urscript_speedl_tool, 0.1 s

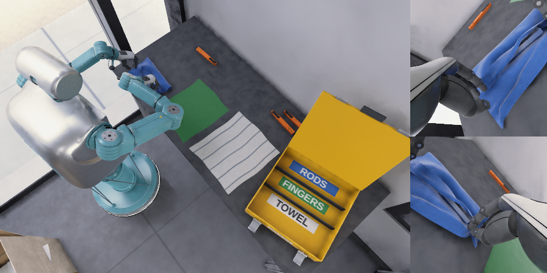R -345 1288 825, 0 100 -1, 72 0 70, 0, tips 16 48 121, 27 52 124, 4 53 124. L -469 1293 977, -1 100 -1, -83 -2 -55, 17, tips 13 -30 124, 23 -63 127, 4 -63 126. Base. Camera 1339, -4 92 39, 100 4 0

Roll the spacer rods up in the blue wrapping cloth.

speedl(in_tool([0.000, 0.000, 0.000, 0.00, 0.00, 0.00]), a=5) # right
rq_move(255) # right
set_thumb([0.000, 0.000, 0.000]) # right
set_index([0.000, 0.000, 0.000]) # right
set_middle([0.000, 0.000, 0.000]) # right
speedl(in_tool([0.024, 0.010, 0.031, 0.00, 0.00, -0.08]), a=5) # left
rq_move(153) # left
set_thumb([0.000, 0.000, 0.000]) # left
set_index([0.000, 0.000, 0.000]) # left
set_middle([-0.010, -0.042, 0.005]) # left
set_base([0.000, 0.000, 0.00])
